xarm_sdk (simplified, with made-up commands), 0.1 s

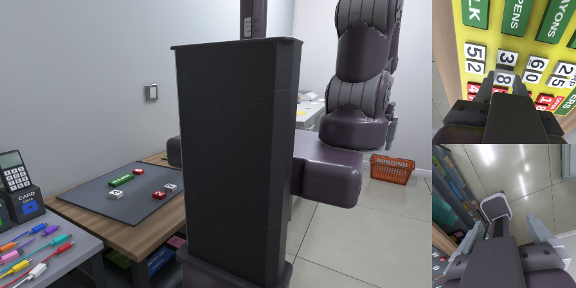R 293 -230 239, 0 0 -100, -21 -98 0, 94. L 547 415 57, 0 -1 -100, 6 100 -1, 42. Base. Camera -535 -202 457, 81 50 -30, 52 -86 -2
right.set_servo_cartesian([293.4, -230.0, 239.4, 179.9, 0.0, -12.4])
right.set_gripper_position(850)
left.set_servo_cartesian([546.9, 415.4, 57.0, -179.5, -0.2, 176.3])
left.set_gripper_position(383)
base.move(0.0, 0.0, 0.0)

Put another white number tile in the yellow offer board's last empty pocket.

right.set_servo_cartesian([293.0, -230.1, 239.4, 179.9, -0.1, -12.4])
left.set_servo_cartesian([546.8, 415.4, 54.3, -179.5, 0.0, 176.3])
left.set_gripper_position(284)
base.move(-0.1, 0.0, 0.0)
